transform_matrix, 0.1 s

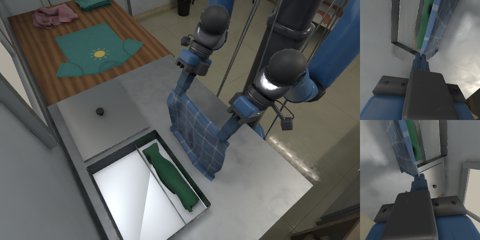R 447 -76 245, 56 -1 -83, 81 -21 55, 2. L 482 121 247, 52 -17 -84, -84 10 -54, 3. Base. Camera 787 235 729, -43 -39 -81, -69 72 2
right matrix: 0.180 0.808 0.562 0.447 0.978 -0.207 -0.015 -0.076 0.104 0.552 -0.827 0.245; gripper: 0.002
left matrix: -0.177 -0.837 0.518 0.482 -0.980 0.102 -0.169 0.121 0.089 -0.537 -0.839 0.247; gripper: 0.003
base: 0.000 0.000 0.000

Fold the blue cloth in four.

right matrix: 0.174 0.868 0.465 0.415 0.979 -0.202 0.010 -0.072 0.102 0.454 -0.885 0.206; gripper: 0.000
left matrix: -0.177 -0.887 0.427 0.450 -0.981 0.123 -0.151 0.125 0.082 -0.446 -0.892 0.207; gripper: 0.000
